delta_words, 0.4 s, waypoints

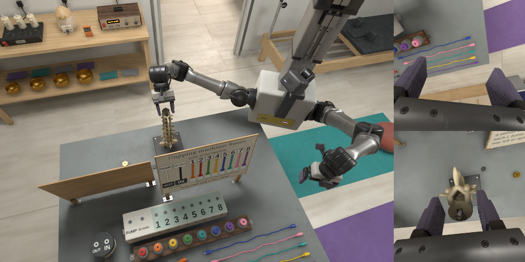R -95 902 691, 15 87 -48, -96 1 -29, 52. L 502 865 347, 0 100 0, 98 0 -20, 94. Base. Camera 1258, 5 84 54, 100 -5 0

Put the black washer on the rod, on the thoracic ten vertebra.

R left 9 up 42 near 4 tipaway 0 B500500500
